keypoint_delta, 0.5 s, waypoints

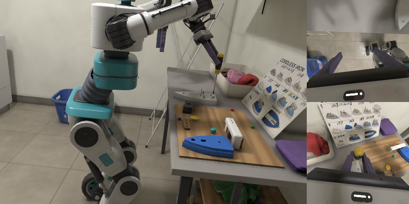R 338 227 1207, 59 74 -34, -50 0 -87, 33. L 63 240 1530, 0 100 0, 14 0 -99, 128. Base. Camera 451, 4 36 93, 100 -10 0

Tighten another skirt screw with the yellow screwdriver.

R494499443486501604553501611 L500500500 B500500500
